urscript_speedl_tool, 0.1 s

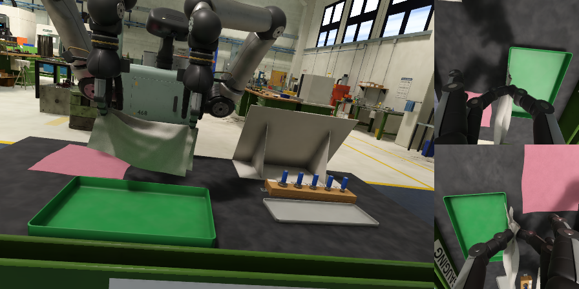R -267 137 673, 0 100 5, -11 -5 99, 0, tips 0 3 142, 23 78 145, 0 21 144, -23 78 145. L -44 138 700, 0 100 6, 12 6 -99, 0, tips 0 10 143, 23 -84 143, 0 -2 142, -23 -78 145. Base. Camera 1231, 4 26 96, 99 -15 0

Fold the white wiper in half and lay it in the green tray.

speedl(in_tool([-0.005, 0.051, 0.123, -0.01, -0.01, 0.09]), a=5) # right
rq_move(255) # right
set_thumb([0.000, 0.000, 0.000]) # right
set_index([0.000, 0.000, 0.000]) # right
set_middle([0.000, 0.000, 0.000]) # right
set_ring([0.000, 0.000, 0.000]) # right
speedl(in_tool([0.011, -0.042, 0.123, 0.00, 0.01, 0.09]), a=5) # left
rq_move(255) # left
set_thumb([0.000, 0.000, 0.000]) # left
set_index([0.000, 0.000, 0.000]) # left
set_middle([0.000, 0.000, 0.000]) # left
set_ring([0.000, 0.000, 0.000]) # left
set_base([0.000, 0.000, 0.00])
